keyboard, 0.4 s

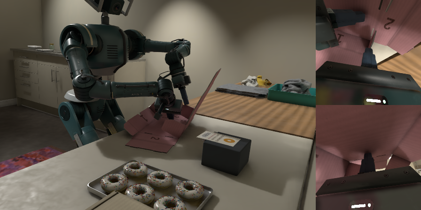R 79 338 1115, 20 76 62, -95 1 30, 0. L 144 267 1148, 33 91 -23, 31 12 94, 0. Base. Camera 1157, 1 24 97, 100 -5 0

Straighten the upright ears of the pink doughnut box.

L> a5 f2 w1
